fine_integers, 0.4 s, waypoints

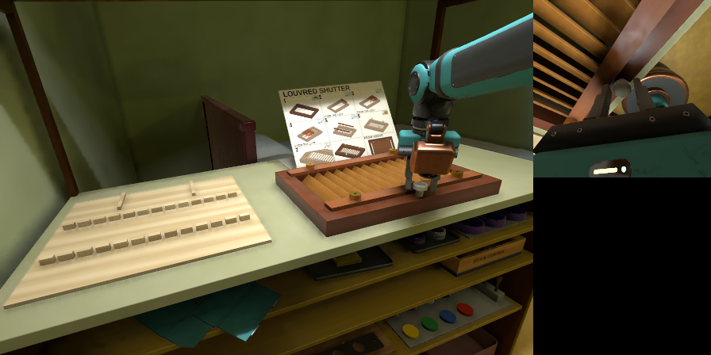R 536 -41 70, 0 0 -100, -41 -91 0, 40. Base. Camera -43 322 346, 93 -2 -37, -4 -100 -7
53552,-4117,7021,-30706,6636,-38,3960,0,0,0

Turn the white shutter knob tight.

53494,-4070,7019,-30459,7736,-21,3960,2,-2,3
